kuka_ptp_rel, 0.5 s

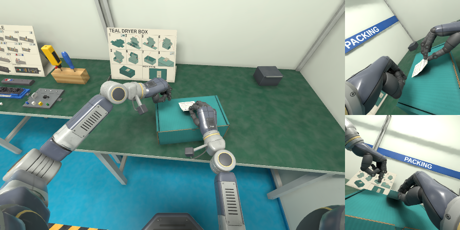R joints 50 -18 -50 108 78 -15 -74, 523 -80 165, 80 35 -49, 55 -9 83, 0, tips 15 40 123, 20 51 125, 5 54 125, -12 55 121, -28 50 109. L joints 39 55 -70 89 74 -43 -22, 578 17 177, 27 -38 -88, -52 71 -47, 0, tips 21 -45 80, 18 -48 124, 6 -43 75, -10 -40 66, -22 -39 60. Torso joints 537. Base. Head 0 50. Camera 110 0 633, 64 0 -77, 0 -100 0

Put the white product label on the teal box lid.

R: PTP_REL {A1 8.64, A2 -4.27, A3 -4.59, A4 1.25, A5 -24.10, A6 -6.44, A7 19.78}
L: PTP_REL {A1 -12.22, A2 0.59, A3 1.16, A4 -7.87, A5 -6.85, A6 5.15, A7 5.85}
